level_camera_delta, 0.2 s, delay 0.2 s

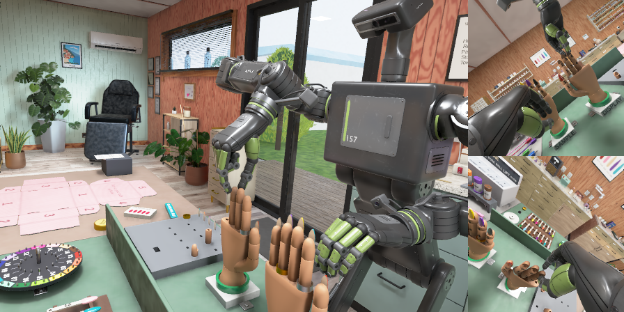R 13 178 561, 1 100 1, -84 1 -54, 7, tips 15 32 123, 16 63 125, 6 45 64, -10 43 57, -22 41 52. L 173 278 465, -63 75 -20, 71 66 24, 8, tips 15 -36 124, 21 -58 125, 4 -58 125, -12 -58 122, -28 -60 109. Camera 1218, 1 21 98, 100 -6 0

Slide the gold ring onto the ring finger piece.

R501480500500500500505t500495500i499503500m500500509r500498508l501497506 L500500500500500500499t500500500i500500500m500500501
